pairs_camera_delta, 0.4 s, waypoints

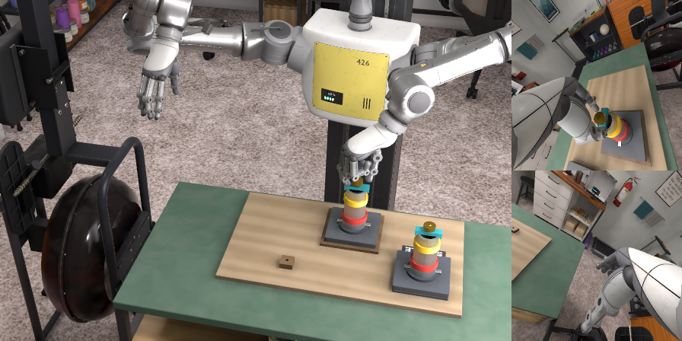R -217 -167 1812, 1 81 58, -40 54 -74, 104, tips 9 -10 133, 25 112 135, 7 113 135, -11 113 131. L 233 18 1701, 2 81 58, 95 -19 23, 21, tips 14 -25 134, 17 -77 135, 7 -47 80, -11 -43 71. Base. Camera 2029, -1 -82 -58

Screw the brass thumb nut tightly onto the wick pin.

R: position x=-1 y=+0 z=+0 thumb thumb_x=+0 thumb_y=+0 thumb_z=+0 index index_x=+0 index_y=+0 index_z=+0 | L: position x=+0 y=-1 z=+1 rotation rx=-1.1 ry=-33.8 rz=-23.8 grip=+1 thumb thumb_x=+0 thumb_y=+0 thumb_z=+0 index index_x=+0 index_y=+0 index_z=+0 middle middle_x=+0 middle_y=+0 middle_z=+0 ring ring_x=+0 ring_y=+0 ring_z=+0 | base forward=+0 left=+0 turn_left=+0.0
